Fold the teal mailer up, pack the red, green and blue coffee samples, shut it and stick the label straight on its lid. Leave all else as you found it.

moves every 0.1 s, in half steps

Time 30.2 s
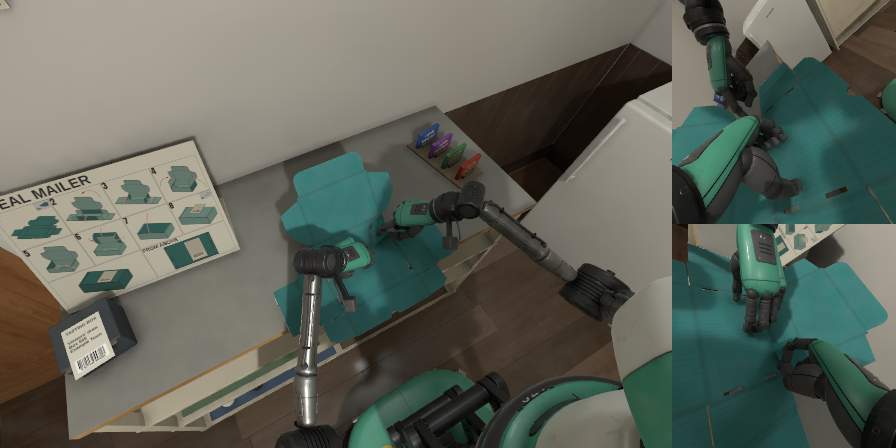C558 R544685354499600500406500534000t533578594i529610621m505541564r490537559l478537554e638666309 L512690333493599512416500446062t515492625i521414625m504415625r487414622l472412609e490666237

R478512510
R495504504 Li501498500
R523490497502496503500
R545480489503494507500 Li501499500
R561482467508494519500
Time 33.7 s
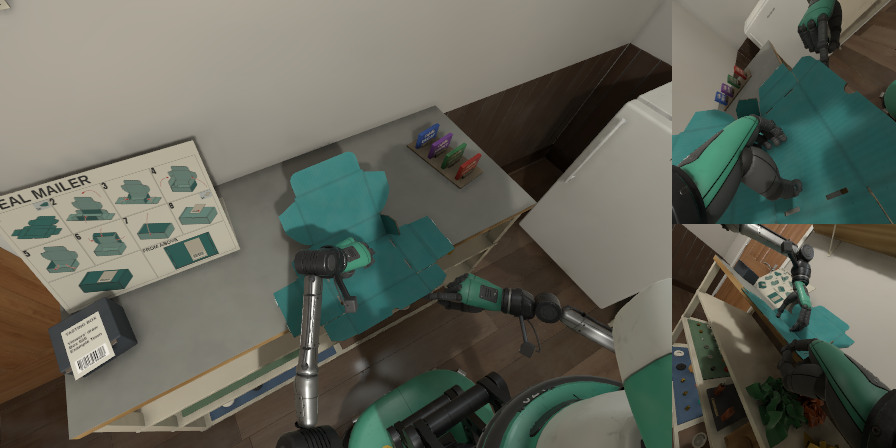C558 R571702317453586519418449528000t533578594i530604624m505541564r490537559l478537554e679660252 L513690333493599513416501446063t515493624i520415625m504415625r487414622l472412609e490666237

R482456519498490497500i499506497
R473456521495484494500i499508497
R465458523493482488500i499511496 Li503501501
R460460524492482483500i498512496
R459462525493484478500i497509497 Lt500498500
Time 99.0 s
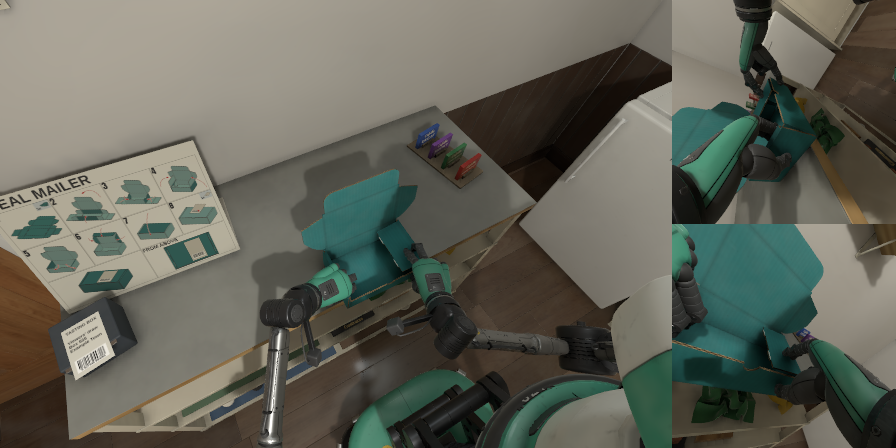C558 R548682326497591542494458591053t513538625i525603625m506607625r490540566l479539560e632679283 L502685320497589545408515464004t516452622i523433625m507434625r489457556l478458551e479661211

R507496502492496499500i500501500m500499500 L500498500493498501500
R512486503480490498500m500501500 L501498502484496505500
R521476507472484497500t500499500i500503499m500501500 L502498506475494507500
R522472511469480497500 L503500507469492507500
R521472514469476494500 L503502507466492502500
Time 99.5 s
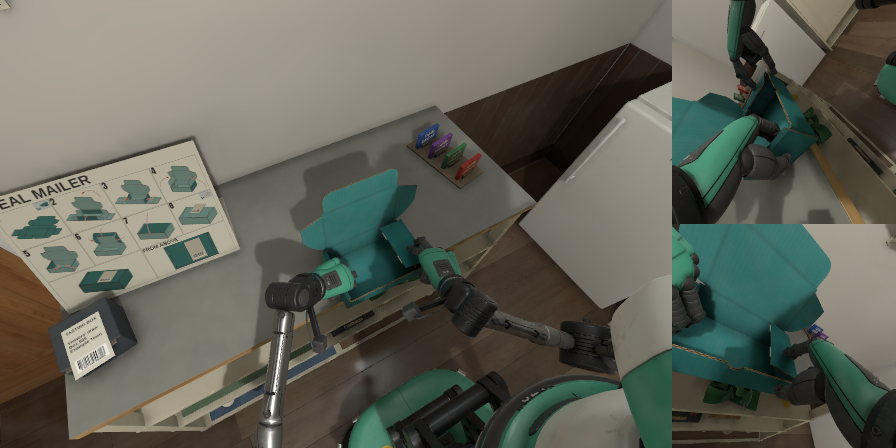C558 R551678327496597524482476595055t513537625i525605625m506608625r490540566l479539560e633679284 L502686321492596527409504458004t516453622i523434624m507434624r489457556l478458551e477659218

R520476515471472493500t500499500m500499500 L501504507465494497500t502483492i499508498m499512495
R514482514475470492500m500497500 L498506507465496492500t502479489i499509497m499513494
R510486515480468491500m500496500 L497510505466498486500t503476487i499511497m499514494
R507490515483466491500m500495500 L495516507465498485500i499510497
R505492516484464493500m500496500 L493522508463498483500t504473486i499510497m499514494
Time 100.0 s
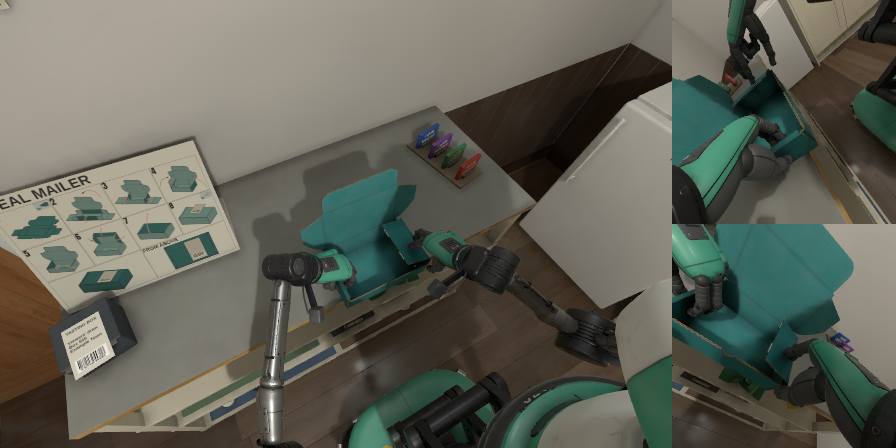C558 R555674330499600504455496589053t513536625i524605625m506603625r490540566l479539560e633677289 L503685321499600501410500456004t515456623i523437624m506437623r489456555l478458550e478657232

R502494516487464493500i501501499m500496500 L492526506466500483500t505470483i498510497m499513495
R499496518488462494500m500496500 L494528502470500485500
R499500518493460498500i501502499m500495500 L494530502477498490500
R501502520497460500500m500495500
R501504520500462500500m500495500 L494526499
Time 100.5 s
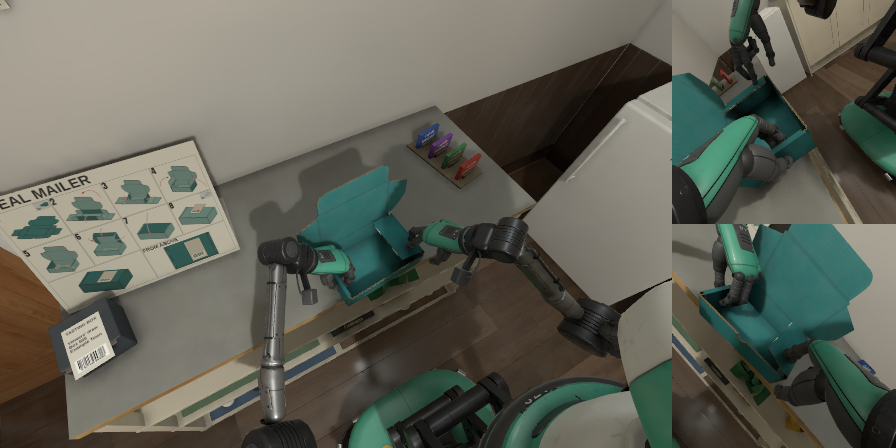C558 R556673333502600499428502569049t513536625i525603625m506596625r490540566l479539560e636675294 L503685322505599489410500457004t514457624i522437624m505439623r489457554l478458550e479655239

R501502520500462500500i501505498m500496500 L493518498
R498502520500460500500m500496500 L493516498491498495500
R498502520501460502500i501506498m500496501
R497504518501460502500i501506498m500495501
R497502518501460502500m500495500
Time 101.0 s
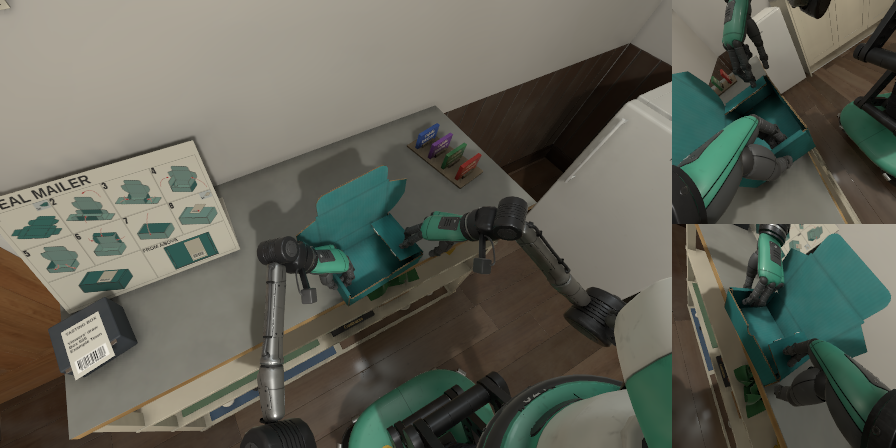C558 R556673337501600501408500540048t513536625i525608623m506589625r490540566l479539560e641672298 L502685322506599488410500457004t516456623i522437624m505439624r489456555l478458551e479655239

R494504518500460503500m500495500
R493504516498462504500
R494506515498462504500i500499501m500498500
R491506515498462507500i500498501m500499500
R491506515499462508500i499497501 Lt502470483
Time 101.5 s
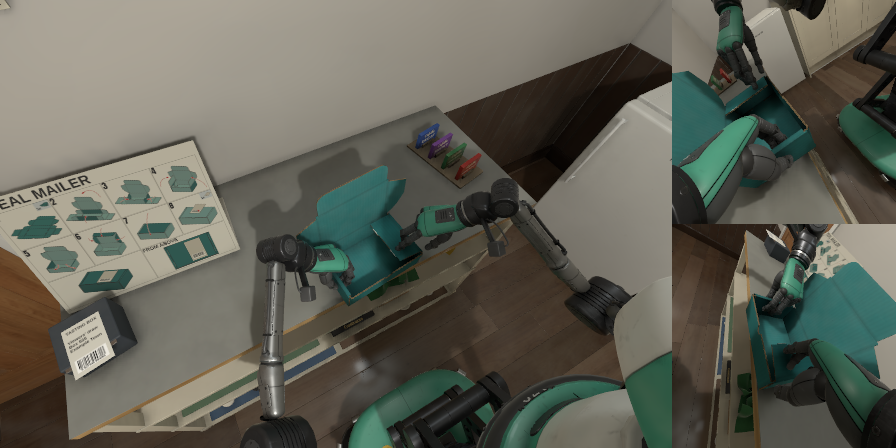C558 R554674341496600499400496507045t513536625i526608623m506584625r490540566l479539560e641669303 L502685322506599486410500457004t517456623i522437624m505439624r489456555l478458551e479654240

R490508513498462510500
R490508513499462511500i499498501
R487510513499462511500m500502500
R486510511500462513500i500498501
R486510508500464513500i500497501m500503501
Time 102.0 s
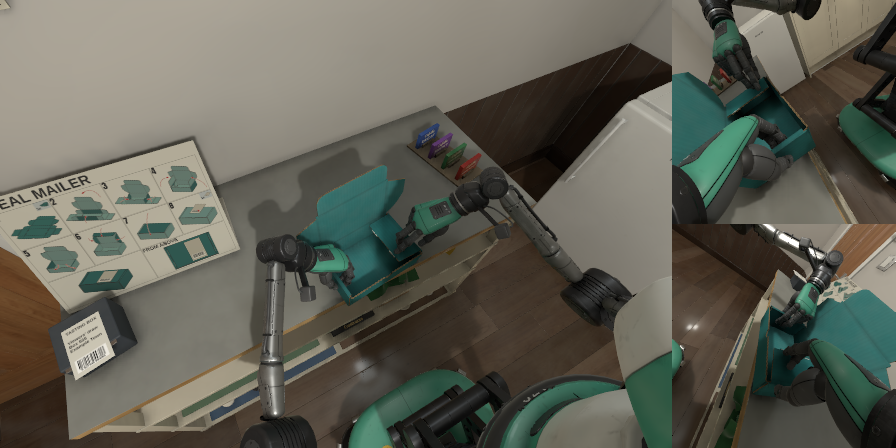C558 R552676344486599496405485473044t513536625i525605625m506584624r490540566l479539560e639667307 L502685322506599486410500457003t517456623i522436624m505439624r489456555l478458551e479654240

R488518507507468512500i500496501m500503501 Lt501470484
R490526503520472512500i500496501
R493532501530480509500i500496501
R499532498536490507500i500496500m500502500
R506530498540498502500t501503499i500496500
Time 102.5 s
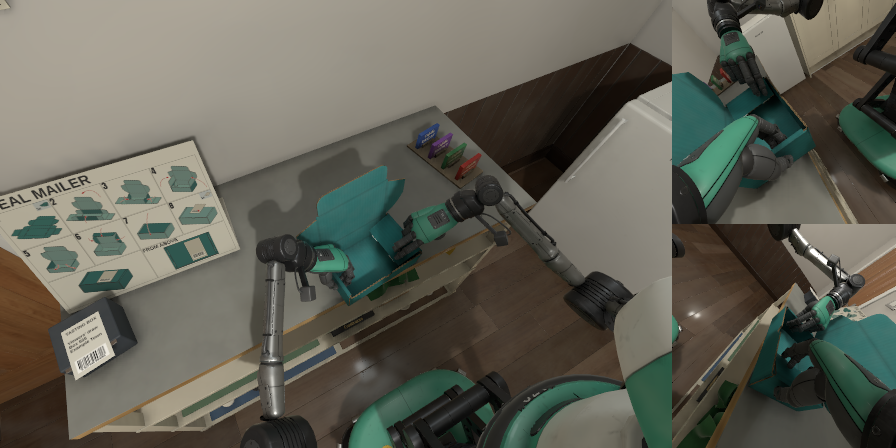C558 R550682345476596514413485454044t512534626i524598626m506587625r490540566l479539560e641668306 L502685322506599486410500457003t517456623i522436624m505439624r489456555l478458551e479654240

R512526498540504496500i500496499e533514468 Lt500470483
R513520500535506493500t500503500i500496500m500499501
R511516501531508493500t500500501i500496500m501498501
R510510502519506495500t500499500i500496500m501497500
Rm501496500
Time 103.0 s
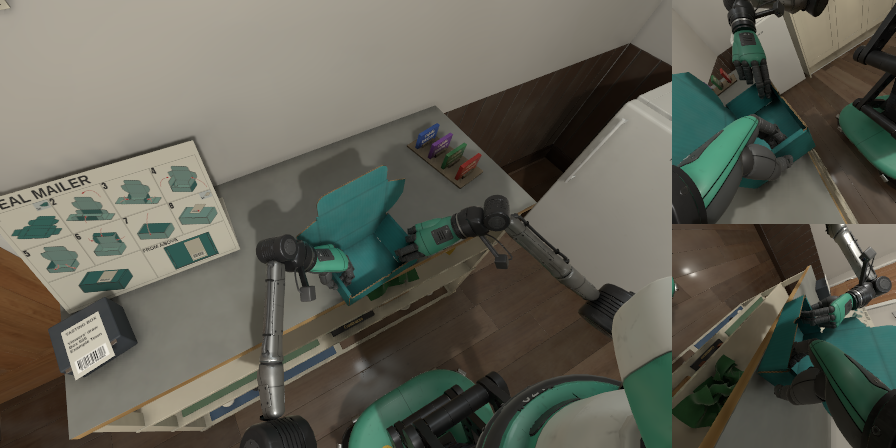C558 R553685345480591537410499456040t513536625i524593625m506589626r490540566l479539560e648670300 L502685322506599486410500457003t516456623i522436624m505439624r489456555l478458551e479655240

Ri500497500m500495500
R500502503502500499500i501497500
Rm500495499 Lt499470484
Ri501497500m500495499
Ri501497501m500495499
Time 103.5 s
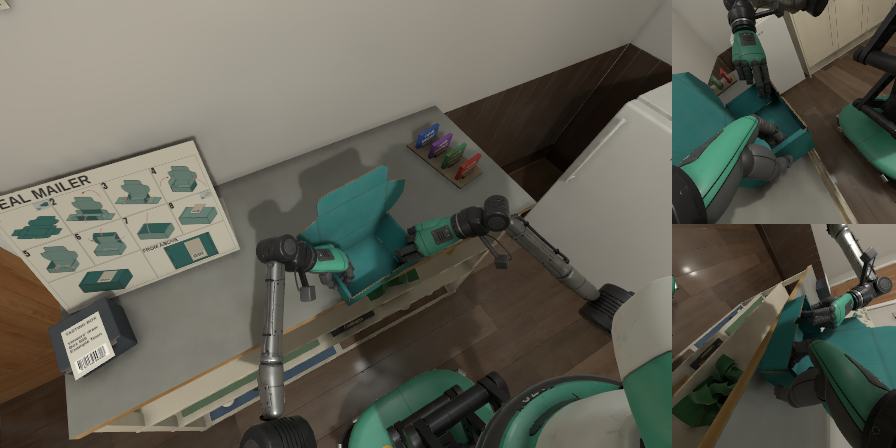C558 R553685346480590538411499455038t513536625i524591625m506587625r490540566l479539560e648670300 L502685322506599486410500457003t516456624i522436624m505439624r489456555l478458551e479655240

Rm500495500
Rm500495500
Rt502505499i499500500m500499500
R501504504499500498500i499501500m500501500
R499504506498498497500 Lt498470483
R495504507498496497500t501503500
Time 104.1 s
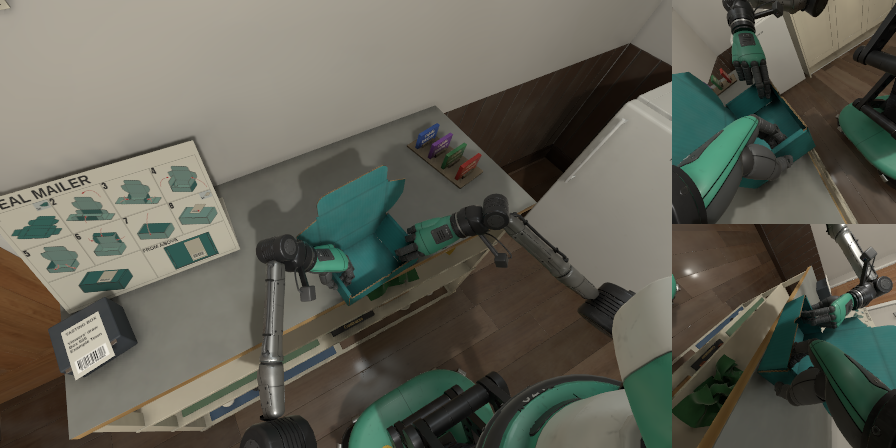C558 R553685346480591537411499454035t515540624i524593626m506588625r490540566l479539560e647670300 L502685322506599486410500457003t516456624i522436624m505438624r489456555l478458551e479655240

R494504505496496495500i500501500 L498518497
R492502506496494495500t500502500
R491502507495494497500t500502499i500499500m500498500
R491504507495494497500t501506498i500496501m500496500r500501499l500500499
R491504505495494497500i500496500r500501498l500500498
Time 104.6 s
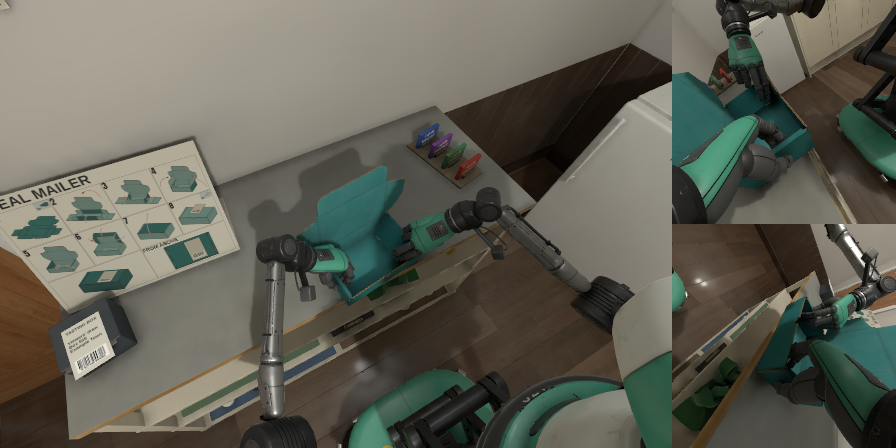C558 R551685347481593532414500450032t515542624i524592626m506587625r490540565l479539559e644669303 L502685322506599486410499456003t516456624i522436624m505439624r489456555l478458551e479655240

R491502505496494498500t501507498m500496500
R489502506496494498500t501509497r500500497l501501498 Lt497471484
R491504505496496498500t500511496i500497500m500496499l501501498
R490504503496496498500t500513495
R491504502496496498500t501514495i500497500m500495499r500501499l500500499
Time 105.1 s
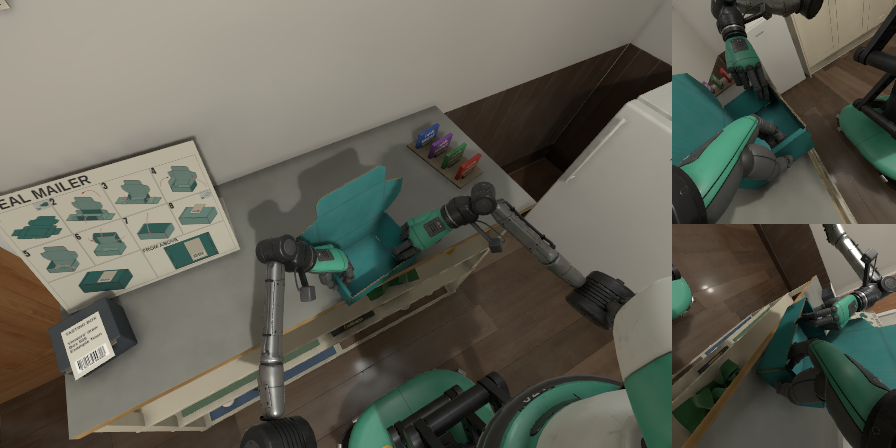C558 R550686348481594528416499446030t515542624i524589626m506585625r490540562l479540556e642668306 L502685322507599486410500456003t516456624i522436624m505439623r489456555l478458551e479655240

R490504500t501515495r499501499l500500499
Rt501516494i500497500m500495500
Rt501517493i500496500r500500499l500500499
Rt501518493m500495500r500500499
Rt502519492m500495499l500500499
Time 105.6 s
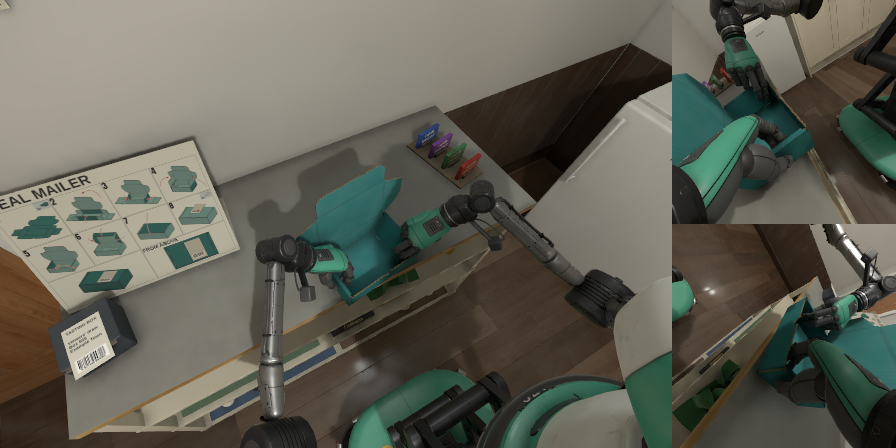C558 R550686348481594527416499445026t515543624i524587625m506583625r490541561l478540555e641667307 L502685322507599486410500456003t516456624i522436624m505439623r489456555l478458551e479655240

Rt502520491i500497500m500495499r500501499
Rt502521491i499497501m500494499r500501499
R490502498t502521490i499496500l500501499 Lt496471483i500511496m501511495
Rt502522490m500494499r500500499
Rt503522490i500496500m500494499r500500499
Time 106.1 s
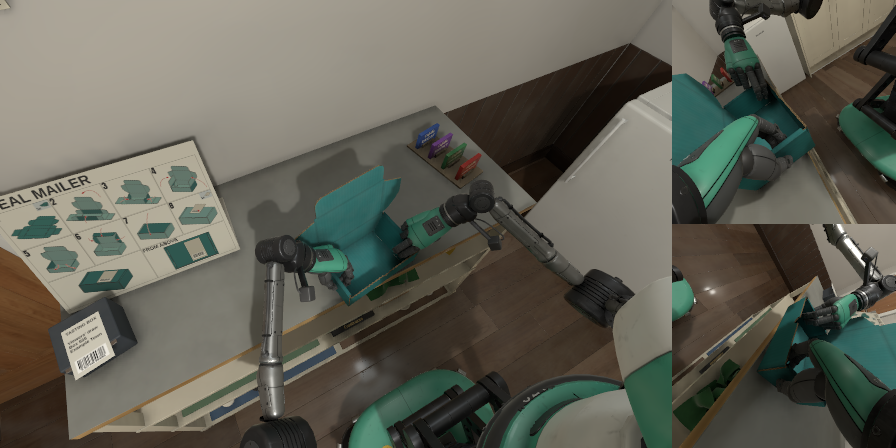C558 R550686348482594528416500445022t515546623i523584626m506581625r490542559l478541554e641667307 L502685322506599486410499456004t516456623i523436624m506439623r489456555l478458551e479655240

Rt503522489m500494499r500500499l501500499
Rt503523488i500497500m500494499r500500499
Rt503524488i500497500m500494499
Rt503524488i500496500m499493499r500501499l500500499
Rt503524487 Li500509497m499510496
